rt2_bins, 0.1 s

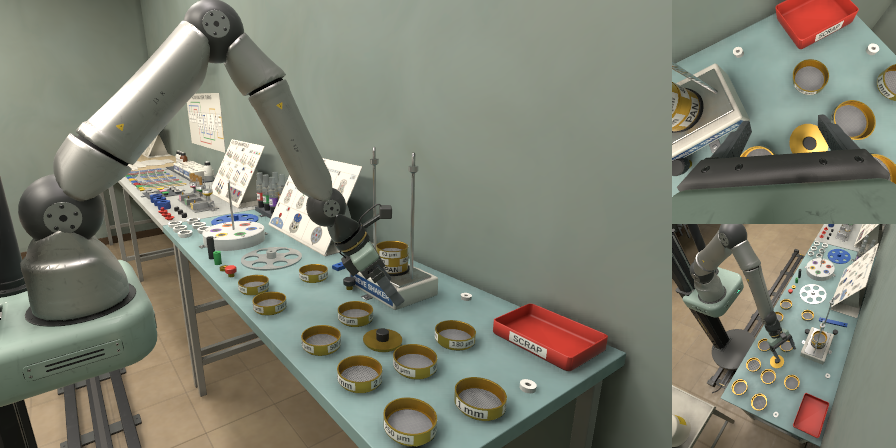R 583 -154 100, 52 -24 -82, -43 -90 -1, 96. Base. Camera 44 -810 500, 51 81 -29, 84 -54 -3

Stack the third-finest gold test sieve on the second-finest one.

0 120 111 123 128 128 117 29 128 128 128
